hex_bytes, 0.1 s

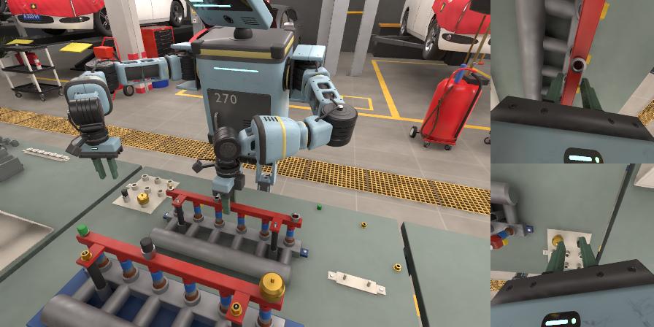R -429 460 658, 0 100 -1, -100 0 -2, 28. L -46 515 575, 0 100 -1, 33 1 94, 34. Base. Camera 1486, 0 54 84, 100 0 0

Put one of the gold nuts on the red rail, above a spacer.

800800800800800800BFA7FE8017EA800800800B1B800800800
